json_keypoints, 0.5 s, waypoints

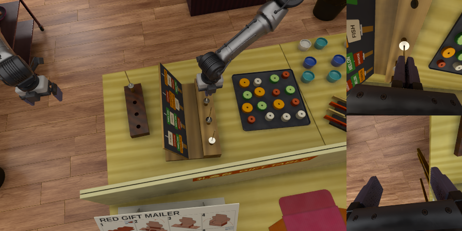R 376 -413 287, 0 0 -100, 0 100 0, 94. L 395 208 177, 0 0 -100, 0 100 0, 4. Base. Camera 877 36 1047, -41 1 -91, 15 99 -5
{"right": {"points": [376.3, -413.2, 407.0, 376.3, -470.3, 287.1, 376.2, -356.3, 287.0]}, "left": {"points": [394.7, 207.7, 297.4, 394.8, 219.8, 177.4, 394.8, 195.9, 177.4]}, "base": [0.0, 0.0, 0.000]}

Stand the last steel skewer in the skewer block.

{"right": {"points": [376.5, -413.2, 407.1, 376.5, -470.3, 287.1, 376.5, -356.3, 287.0]}, "left": {"points": [395.1, 207.9, 297.2, 394.9, 226.9, 177.2, 394.9, 189.0, 177.2]}, "base": [0.2, 0.0, 0.000]}
